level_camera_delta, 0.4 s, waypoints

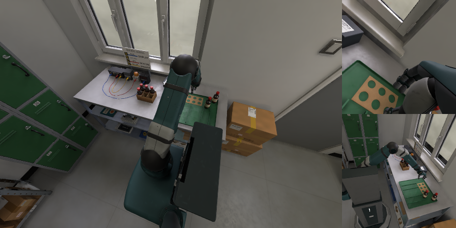R 190 676 727, 0 100 0, 41 0 91, 42, tips 15 18 125, 24 75 126, 7 75 125. Base. Head -72 54. Camera 1606, 0 81 58, 100 0 0

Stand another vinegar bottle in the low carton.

R657516471500525499501t500500500i500501500m500500500 B500500500
